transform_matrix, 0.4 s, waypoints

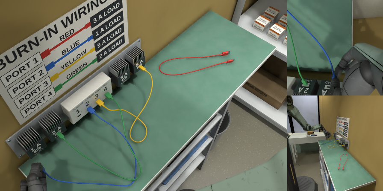R 651 -285 94, -11 -99 -7, 11 6 -99, 0, tips 23 46 128, 25 67 130, 8 55 75, -14 52 67. Base. Camera 443 101 928, -12 -55 -82, -98 21 0
matrix: -0.988 0.107 -0.109 0.651 0.115 0.059 -0.992 -0.285 -0.100 -0.992 -0.071 0.094; gripper: 0.000; thumb: 0.023 0.046 0.128; index: 0.025 0.067 0.130; middle: 0.008 0.055 0.075; ring: -0.014 0.052 0.067
base: 0.000 0.000 0.000

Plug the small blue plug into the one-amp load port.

matrix: -0.992 0.063 -0.111 0.644 0.115 0.060 -0.992 -0.322 -0.056 -0.996 -0.066 0.086; thumb: 0.025 0.055 0.124; index: 0.027 0.058 0.125; middle: 0.008 0.054 0.075
